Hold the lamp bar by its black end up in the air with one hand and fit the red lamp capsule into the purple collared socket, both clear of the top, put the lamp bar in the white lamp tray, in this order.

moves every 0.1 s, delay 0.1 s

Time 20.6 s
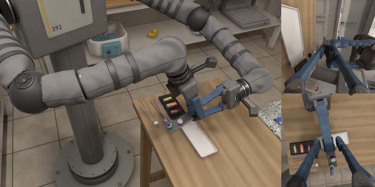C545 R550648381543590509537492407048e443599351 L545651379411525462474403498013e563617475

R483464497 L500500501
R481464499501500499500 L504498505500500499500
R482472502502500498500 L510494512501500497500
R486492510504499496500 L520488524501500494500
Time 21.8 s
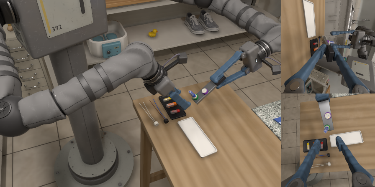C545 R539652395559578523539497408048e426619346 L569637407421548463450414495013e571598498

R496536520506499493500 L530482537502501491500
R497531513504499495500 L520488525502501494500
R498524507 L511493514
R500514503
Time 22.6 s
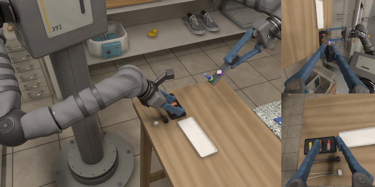C545 R538666402565571528540500408048e420632350 L580631419426558465440420494013e571593503

R500500500500501499469
R500501500500502499500
R500502500500503500500
R500503500500504500500
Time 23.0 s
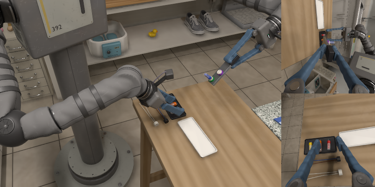C545 R538666402565571527538500408045e420632351 L580631419426558465440420494013e571593503

R500503501500505500500
R500504501500506500500
R500504501500506500500
R500504501500505500500
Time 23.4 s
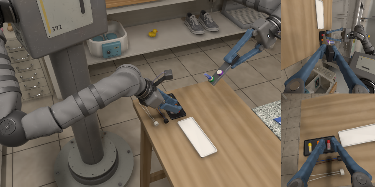C545 R538668402567571523533500406017e420634351 L580631419426558465440420494013e571593503

R500504501500505500500
R500505500500505500500
R500508500
R500510500
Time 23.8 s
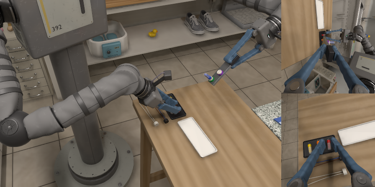C545 R538669403568571519527500404017e420635353 L580631419426558465440420494013e571593503

R500510500
R500508500
hold
hold
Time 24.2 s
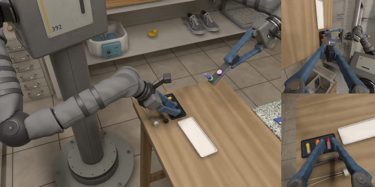C545 R538672403568571519527500404017e419637354 L580631419426558465440420494013e571593503

hold
R500500500500500500496
hold
hold
hold
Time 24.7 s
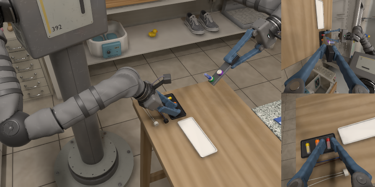C545 R538672402568571519527500404013e419637354 L580631419426558465440420494013e571593503

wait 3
R500501500
R500502500
R500503500
R500504500
hold
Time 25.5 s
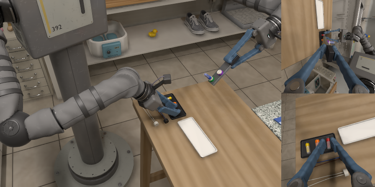C545 R538673402568571519527500404013e419638354 L580631419426558465440420494013e571593503

hold
R500504500500500500493
R500503500500500500493
R500503500500500501493
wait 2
R499504500500500500495
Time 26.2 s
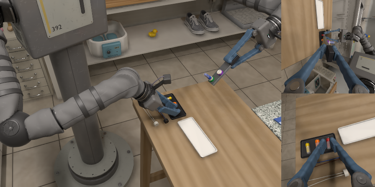C545 R538673403568571519527500404010e419638354 L580631419426558465440420494013e571593503

R499503500500500500495
R499503500500501500495
hold
hold
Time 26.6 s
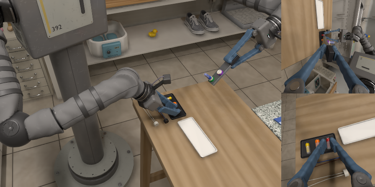C545 R538673403569570519527500404010e419638354 L580631419426558465440420494013e571593503

R499503500500500501500
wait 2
R499499500
R499493500
R499482500 L498499499
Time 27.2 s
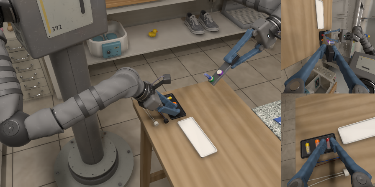C545 R538673403568571518526500403010e419638354 L580631419426558465440420494013e571593503

R499470499498500501500 L496498498500500499500
R496460498495500502500 L488495495501500496500
R492453498491501504500 L479491492501500492500
R488447498487501506500 L468487488501500488500
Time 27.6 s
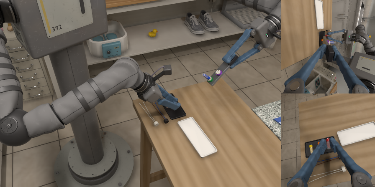C545 R536660402567573515526496404010e423629350 L577629418429561465437423494013e571592506

R485443498484502507500e531422481 L461483485501500485500
R483441497482502508500e533401483 L457482483502501484500
R482441496481502508500e530397491 L456481482502501484500
R481441495481503509500 L456481482502501484500
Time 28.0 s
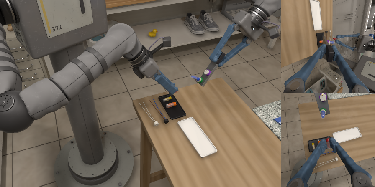C545 R531640401561579498525479405010e433600344 L562624413442574467423436493013e571589511

R483443496482503509500 L457482483502500485500
R491451498484502508500 L462483485501500486500
R501463500487502506500 L470486488501500489500
R512480502491501504500 L481491492501500493500
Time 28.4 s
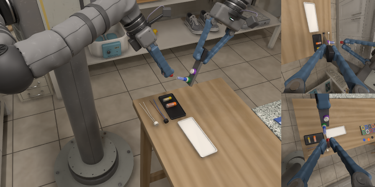C545 R527623400553582481525463410010e440575348 L549618408456584469413451492013e571586508

R519493503 L490496495
R519501502
R515503502
hold
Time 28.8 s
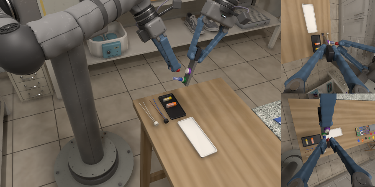C545 R533621401551583477525460412010e445571352 L546617406458585469412453492013e571585506

hold
hold
hold
R503500500
R506501501
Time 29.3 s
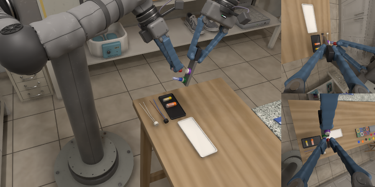C545 R534622401552583477525460412010e446572353 L546617406458585469412453492013e571585506

R506501501499499500500
R505501501e502496503
R504501501e501493502
R504501501500500499500e501492502
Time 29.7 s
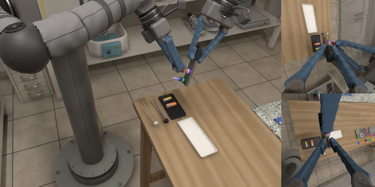C545 R536622401552582477526459412010e447572354 L546617406458585469412453492013e571585506

R503502502
hold
R501501502
hold
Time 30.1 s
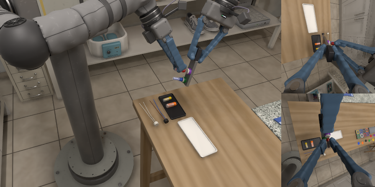C545 R537622402552582477525459412010e447569355 L546617407458586470412454491013e571585506

R501500499
R502499498
R502499497
hold
R501500500
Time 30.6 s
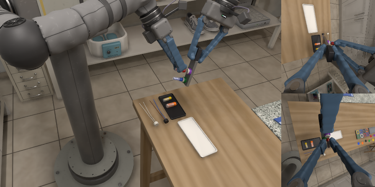C545 R537622401552582477526459412010e447570354 L547617406458585469412454491013e571585507

R501501501
R502501502
R504502501
R505502501501500498500
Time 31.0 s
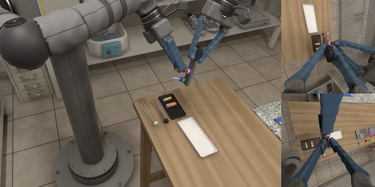C545 R537622402552582477525459412010e447569355 L547617407459586469412454491013e571585507

R505503501501499497500
R504502501 L497499500499501501500
hold
hold
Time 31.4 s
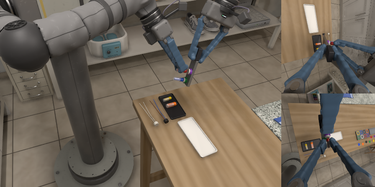C545 R538623402554581478525459412010e447571354 L547617407460586469411455491013e571585507

hold
R504502500501499498500
R505502501
R506503501501499497500
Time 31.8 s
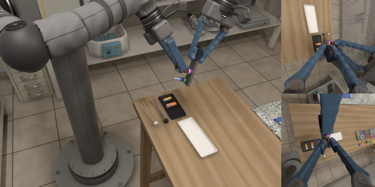C545 R538623402555581478525459412010e447571354 L547617407460586469411455491013e571585507

R506502501501499497500
R506502501
R506502501500499498500
R507502501500499498500
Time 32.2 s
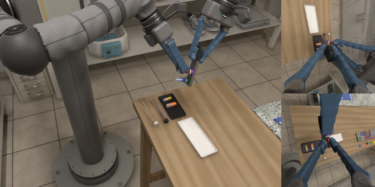C545 R539623402557580479524459412010e446573353 L547617407460586469411456491013e571585507

R507503501
R506503501
R507502501
hold
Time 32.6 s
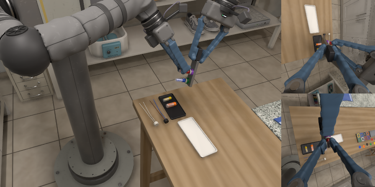C545 R540624402557579479524459412010e447573354 L548617407461586469411456491013e571585507

R505502501
R501500500500500501500
R496498500500500502500
R494497499499501503500 L494498499
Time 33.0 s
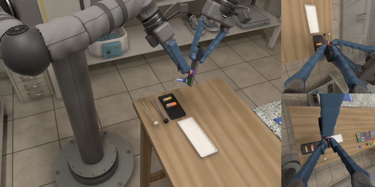C545 R540624402557580479525459412010e447573354 L547617407460586469411456491013e571585507

R494497499499501503500
R494497499499501503500
hold
R498499500
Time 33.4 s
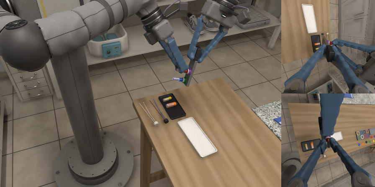C545 R538623402553582478525459412010e447571355 L546617407458585469412454492013e571585507

R501500500
R502501501
hold
hold
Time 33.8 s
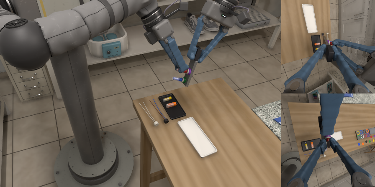C545 R538623402553582477525459412010e447570355 L546617407458585469412454492013e571585507

hold
R500500500500500500538
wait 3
R501500500
hold
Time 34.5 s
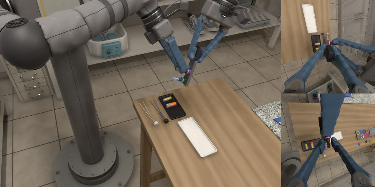C545 R538623402553582477525459412031e447570355 L546617407458585469412454492013e571585507

hold
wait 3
R495499499
R490497498 L500500500
R482495497500499500500 L499501500
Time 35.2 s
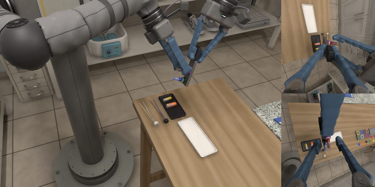C545 R538623402553582477525459412048e447570354 L546617407458585469412454492013e571585507

R477494496501498500500 L498504499499499502500
R478498496502494500500 L496510497497496505500
R484503496502491500500 L493516495494493509500
R492509497503487501500 L490523492491491512500
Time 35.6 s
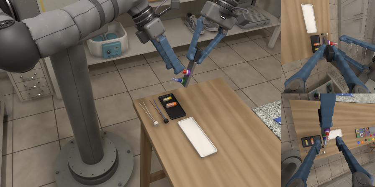C545 R531621401554582479527460413048e442569351 L546618406457584467413452491013e571586508

R497513498503485501500 L488527491489489514500e493521528
R500514498504484501500 L487529490488488515500
R500515499504483501500 L487529490488487515500
R500515499504483501500 L487529491488487516500
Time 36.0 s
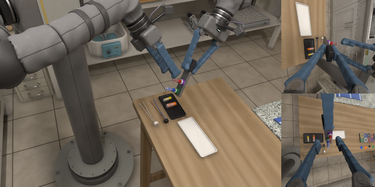C545 R529625400556583491542463417048e436576345 L542627403449573453423438487013e569593516

R501515498504483500500 L487530491488488516500
R501515498504483500500 L488530491488488516500
R501516498504483500500 L488530491488488515500
R500516499504483501500 L489529491489487515500
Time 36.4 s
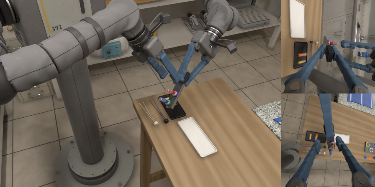C545 R529630399555583506558467426048e430584341 L537637400445555437438423487013e566600524

R501516499504485501500 L490527492490488514500
R503516500503488501500 L491522493492490511500
R506517502503491500500 L494515495494493508500
R508519504 L497509498
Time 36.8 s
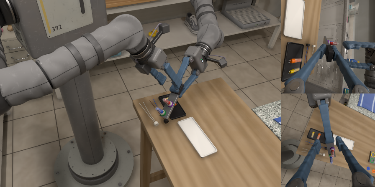C545 R530636399552583520571471436048e427590339 L533647397447538424454412489013e563607529

R511519505
R511519506 L500501500
R511517506
R508515504
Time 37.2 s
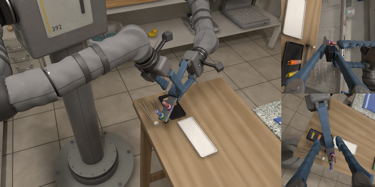C545 R533642401551583524574472439048e429595341 L532649397448534421458410490013e562610529

R506511503
hold
R502502501
hold
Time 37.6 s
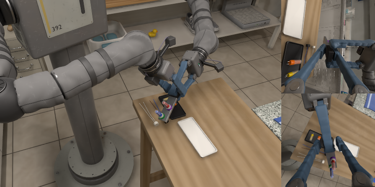C545 R535646402551583524574472439048e431597343 L532649397448534422458410490013e562610529

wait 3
R499499499
hold
R499498499
hold
